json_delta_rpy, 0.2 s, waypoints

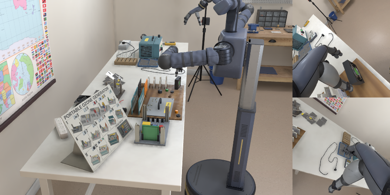R 361 -411 441, 0 0 -100, 100 0 0, 96, tips 15 -12 123, 21 106 124, 4 106 125, -13 107 122, -28 104 102. L 397 -130 130, 0 0 -100, 7 100 0, 89, tips 15 5 125, 23 -98 126, 7 -99 126, -10 -40 66, -21 -39 60. Base. Camera -45 1950 909, 29 -86 -42, -95 -32 0

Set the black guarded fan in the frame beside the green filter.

{"right": {"position": {"x": 0.2, "y": 0.5, "z": 0.1}}, "left": {"position": {"x": 0.9, "y": 2.4, "z": -42.8}, "thumb": {"thumb_x": 0.1, "thumb_y": -0.1, "thumb_z": 0.0}, "index": {"index_x": 0.0, "index_y": -0.1, "index_z": 0.0}, "middle": {"middle_x": 0.0, "middle_y": -0.2, "middle_z": 0.0}, "ring": {"ring_x": 0.0, "ring_y": -0.9, "ring_z": -0.1}, "little": {"little_x": 0.2, "little_y": 0.0, "little_z": 0.1}}}
